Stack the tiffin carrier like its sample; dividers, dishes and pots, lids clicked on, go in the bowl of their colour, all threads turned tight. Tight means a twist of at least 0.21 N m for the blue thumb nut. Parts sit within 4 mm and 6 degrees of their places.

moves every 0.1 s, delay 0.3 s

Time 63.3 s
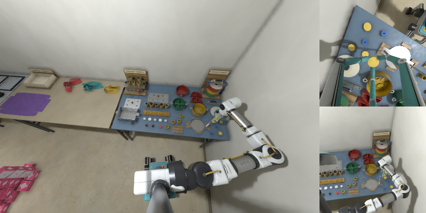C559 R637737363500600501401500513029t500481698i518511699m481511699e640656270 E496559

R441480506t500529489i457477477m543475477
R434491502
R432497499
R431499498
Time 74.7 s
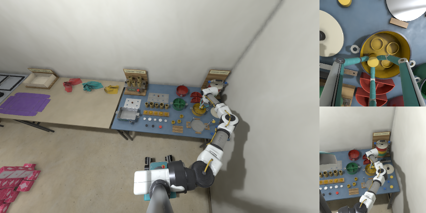C559 R618766408499600501406499533029t500480697i519510699m481511699e611665319 E496559

Rt500499500i501500500m499501500
Rt500498500i501500500m498501500
Ri501501499
Rm497501500
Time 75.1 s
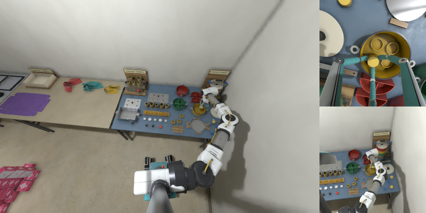C559 R618766408499600501406499533034t500478698i521511699m480512699e611665319 E496559

hold
R498496498
R498494498m498500500
R498490498
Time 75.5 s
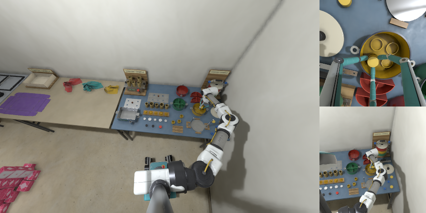C559 R618766408499600501406499533037t500476698i522512698m478513699e611665319 E496559

R498487498
R498485498i501501500
R499485498t500498501i502501501
R499486498t500497501i502501501m500501501
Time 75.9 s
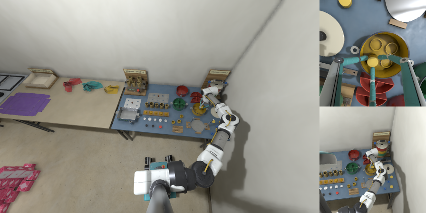C559 R618764408499600501406499533038t500476698i522512698m476513699e611664318 E496559

R499487498t500497501i501501501
hold
Rt500499501
R499497499
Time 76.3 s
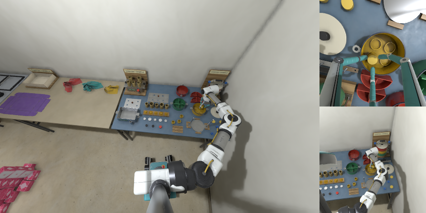C559 R618759408499600501406499534042t500473699i524513699m476514700e612662317 E496559

Rt500499500
hold
R499497497t500498500i502501500m498501500
R504494491t500497500i503502500m497501500
R510489482
R519483469i501501500e526489473
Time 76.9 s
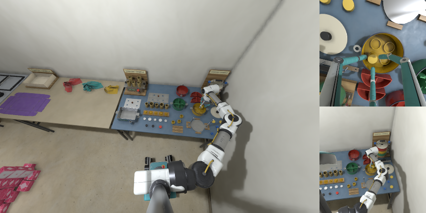C559 R618758408499600501406499533043t500472699i524514700m476514700e613661317 E496559

R527479458
R532481449
R535488445
R536498444
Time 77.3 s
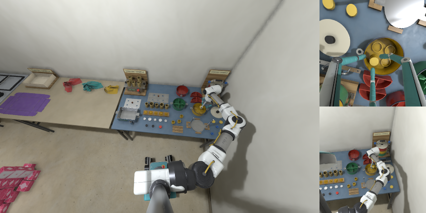C559 R622755401499600501406499533049t500469699i527515700m473515700e621658308 E496559

R535509445499500499500
R532520449
R528528455
R522526466
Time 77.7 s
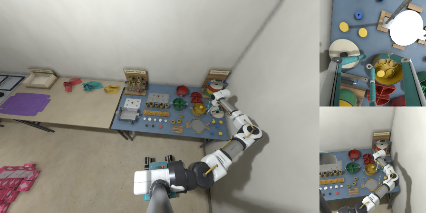C559 R634752384499600501406499534049t500469699i527515700m473515700e633657291 E496559

R515521476
R507511487
R502504493
hold
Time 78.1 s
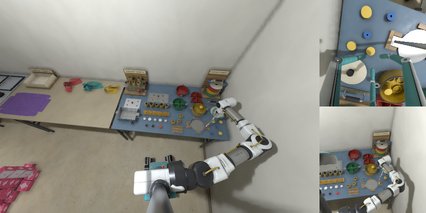C559 R644761370500600500406500534049t500469699i527515700m473515700e637659281 E496559

hold
hold
hold
hold
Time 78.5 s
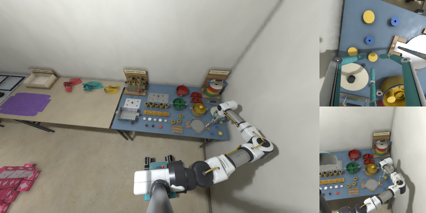C559 R645763368500600500406500533049t500469699i527515700m473515700e637660280 E496559

hold
R499504499
R498511499
R498518499
R498521499500501500500e495503514
R499519499e495502514
R499516499e496504510
R499509499500500500500e497505507
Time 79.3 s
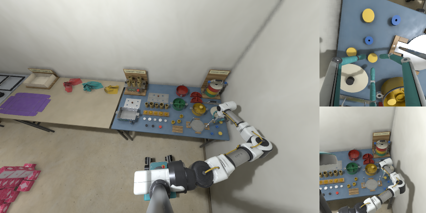C559 R645768368500600500406500533049t500469699i527515700m473515700e636661282 E496559

hold
hold
hold
Rt500503500i497498500m503498500
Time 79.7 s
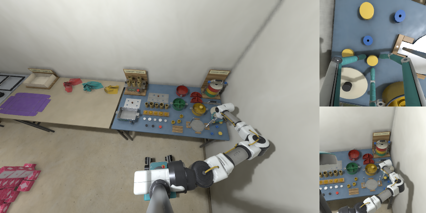C559 R645773368500600500406500534049t500469699i527515700m473515700e636661284 E496559

Rt500505500i495497500m505497500
Rt500505500m505497500
Rt500505500i495497500m505497500
Rt500505500i495497500m505497500
Rt500505500i495497500m505497500
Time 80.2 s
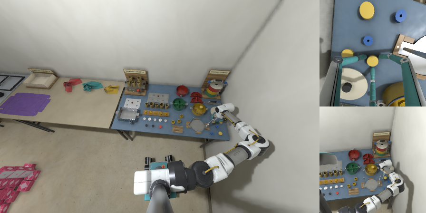C559 R645773368500600500406500534041t500473699i523513700m477513700e636661284 E496559

Rt500505499i493496498m507496498
Rt500518494i477487491m523487491
Rt500530488i462478481m538479481
Rt500533486i458475478m542476478
R499497499m542476478
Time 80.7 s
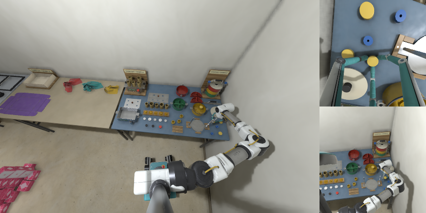C559 R645773368500600500406500534032t500477700i519511700m481511700e636661284 E496559

R497490500t500530488i458474477
R492481502
R478474509
R464471515
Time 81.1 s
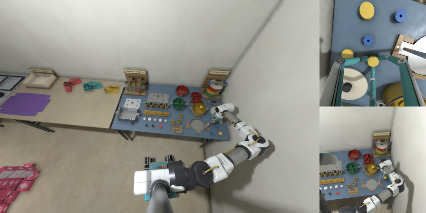C559 R645773368500600500406500534029t500481698i519512699m482511699e636661284 E496559

R451469523
R445468525
R442468525e489492524
R441470523e487491527
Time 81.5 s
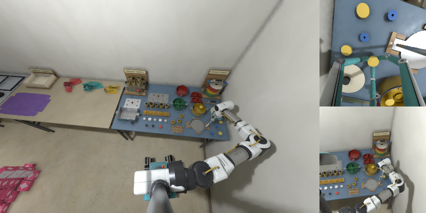C559 R637765372500600500406500534029t500480698i519512699m482511699e635659285 E496559

R438474519e487491525
R435479515
R432485509
R431490505500500501500
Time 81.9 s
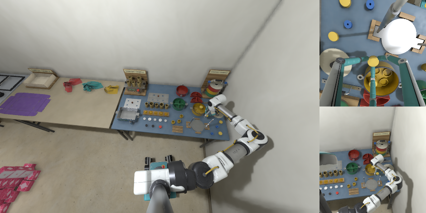C559 R618755380500600500406500534029t500480698i519512699m482511699e631657293 E496559

R430495500e486499522
R430497497e484499524
R430499494e483498524
R430502490t500529489m542476477
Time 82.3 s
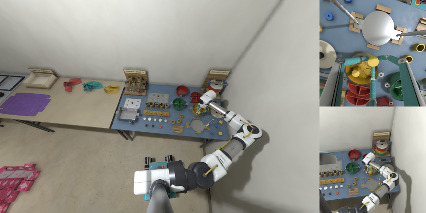C559 R596751384500600500406500534029t500480698i519512699m482511699e627656301 E496559

R432504484
R433506479
R435508474e484505518
R437511470e483506518
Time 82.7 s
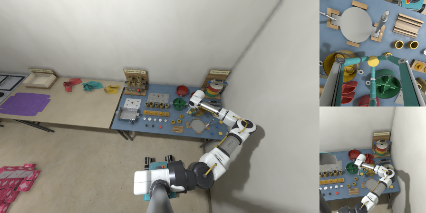C559 R572751382500600500406500534029t500480698i519512699m482511699e621655308 E496559

R441511469e484504517
R445512469
R456509474
R467506481
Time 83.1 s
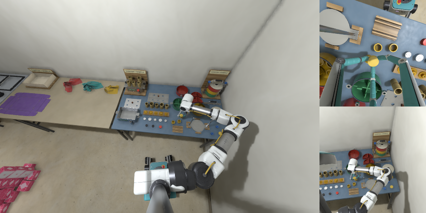C559 R550754373500600500406500534029t500480698i519511699m483511699e616657315 E496559

R482503488
hold
R497499498
Ri457475477m542477478
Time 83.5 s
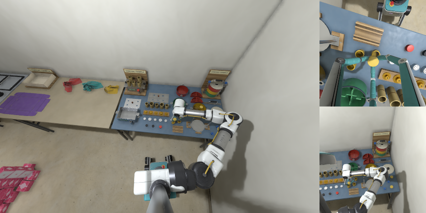C559 R536757365500600500406500534029t500480698i519511699m483511699e611658319 E496559

hold
hold
hold
hold
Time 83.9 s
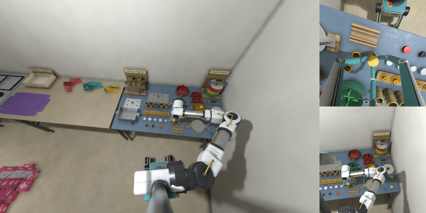C559 R535757364499600500406499534029t500480698i519512699m483511699e611659319 E496559

hold
R501508499501500500500
R502517498
R502523498502500500500t500528490
R501522498
R500517499
R500513498
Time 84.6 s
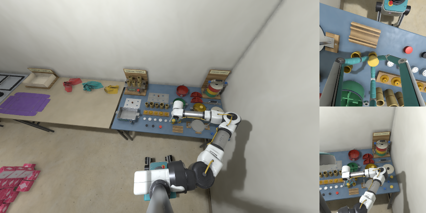C559 R536762364499600501406499534029t500480698i519512699m483511699e611661319 E496559

R500510499
R499511499
R499512499
R499515498i456476477
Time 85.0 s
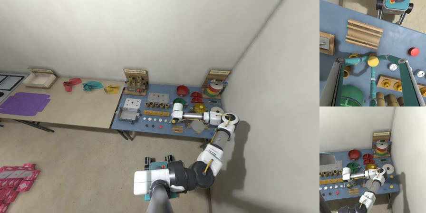C559 R536767364499600502406498534029t500480698i519511699m483511699e611664319 E496559

R500515498500500500500t500532487i458476479m540476479
R500514498
hold
hold
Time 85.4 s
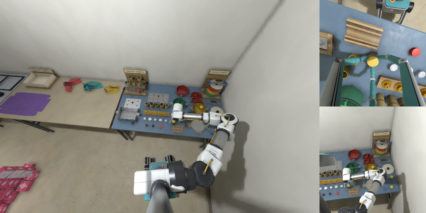C558 R536768366499600503406498534029t500478698i519510698m483509698e611665321 E496559

R500504498e501499499
R500494498e503493498
R500482498
R500471498
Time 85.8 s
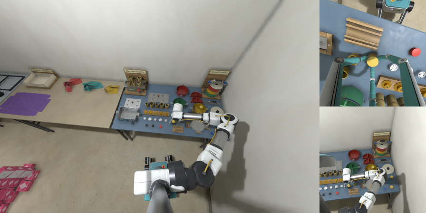C558 R536768366499600503406498534029t500479697i519510698m483509698e611665321 E496559

R499465498
R499468498
R499479499
R499489499
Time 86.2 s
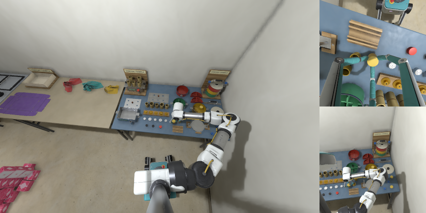C559 R536761364499600502406498534029t500479697i519510699m482509698e612661318 E496559

hold
hold
R499499499
hold
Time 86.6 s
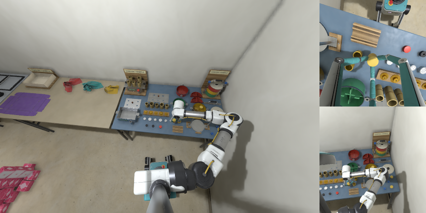C559 R536756364499600502406498534029t500479697i519510699m482509698e613659318 E496559

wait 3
R508494502500498500500
R518489506500496500500
R534482512500493500500
R545477516500491500500e521487478
R554475520500490500500e523486475
R558477521499489500500e521488475
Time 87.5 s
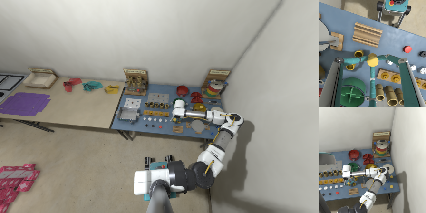C559 R540754365499600502405498531029t500479697i519510699m482509698e616658315 E496559

R561481522499488500500
R562485523500488500500
R563492522500488499500
R563495523500488499500
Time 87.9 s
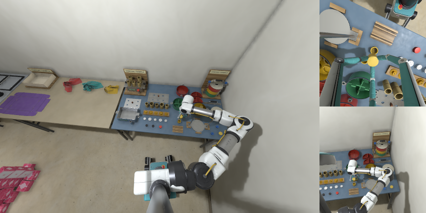C559 R558747373498600501402498520029t500479697i519510699m482509698e623653307 E496559

R563499524500487499500
R563502524500487500500e503500496
R563506523500488500500
R562509523500488500500
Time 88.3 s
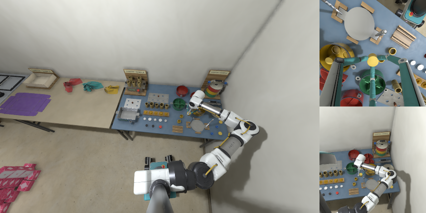C559 R579745381498600500400498505029t500479697i519510699m482509698e626655302 E496559

R559512522500488499500
R555514520501489499500t500532489i459475479m541478479
R544511515501491499500
R532509510501494500500
